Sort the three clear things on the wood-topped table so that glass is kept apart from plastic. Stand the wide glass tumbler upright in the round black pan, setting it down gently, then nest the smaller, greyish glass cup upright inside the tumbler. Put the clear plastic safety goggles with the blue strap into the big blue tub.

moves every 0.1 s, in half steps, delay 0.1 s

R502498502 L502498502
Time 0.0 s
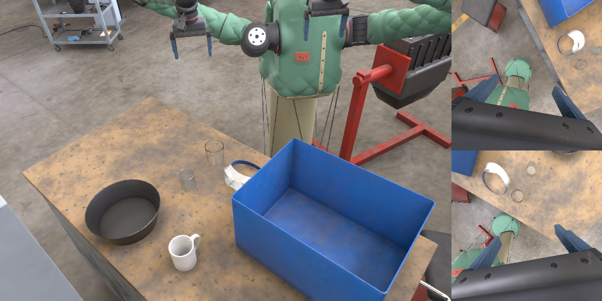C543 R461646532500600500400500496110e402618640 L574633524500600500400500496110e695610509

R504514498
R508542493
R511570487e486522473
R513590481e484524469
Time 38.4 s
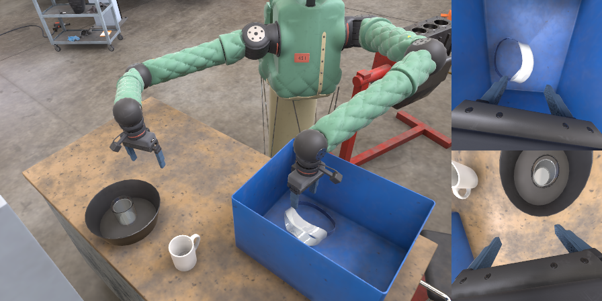C543 R418705458507600502410506543110e394685578 L543704413500600500423500436075e645633490

L511392515500500500530
L522400537e505456514
L531414556500500500505
L532440558
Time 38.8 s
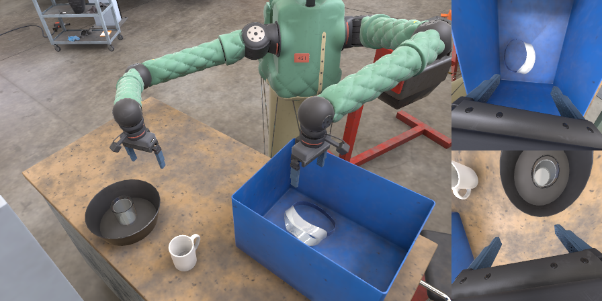C543 R418705458507600502410506543110e394684578 L547683420500600499423500436110e652621494

L527464550
L516486529
hold
hold
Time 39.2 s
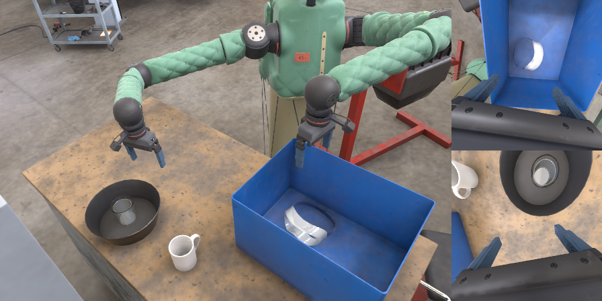C543 R418705458507600502410506543110e395685578 L550679427500600500423500436110e658617496

hold
hold
hold
L506494504
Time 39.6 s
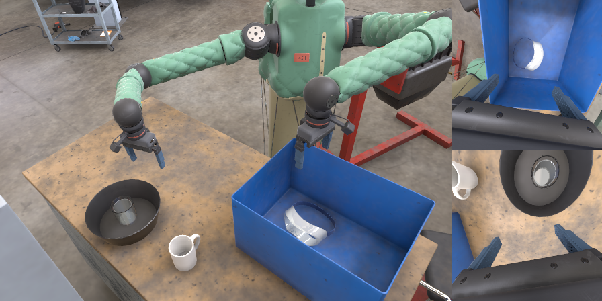C543 R418705458507600502410506543110e394685578 L550679427500600500423500436110e658617496

L506494504
hold
hold
hold
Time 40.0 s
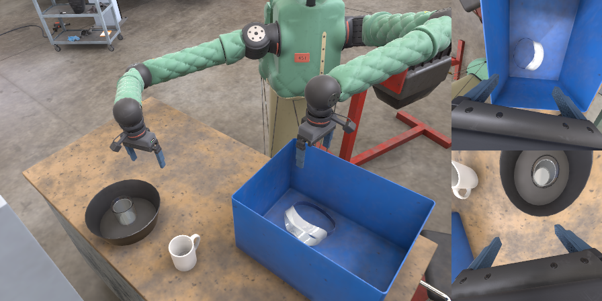C543 R418705458507600502410506543110e394685578 L550678427500600500423500436110e658617496

hold
hold
hold
hold
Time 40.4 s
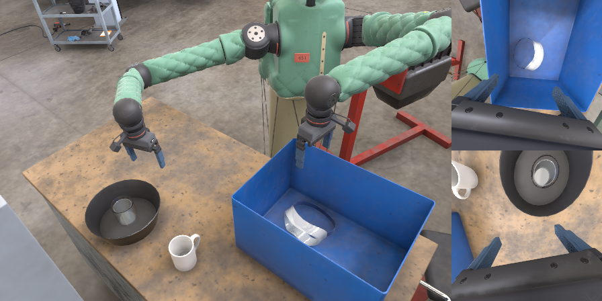C543 R418705458507600502410506543110e394685578 L550678427500600500423500436110e658617496

hold
hold
hold
hold
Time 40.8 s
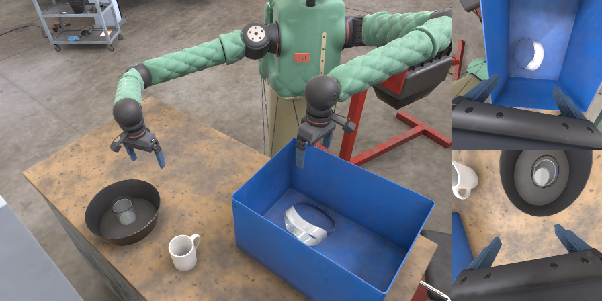C543 R418705458507600502410506543110e394685578 L550678427500600500423500436110e658617496

hold
hold
hold
hold
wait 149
done
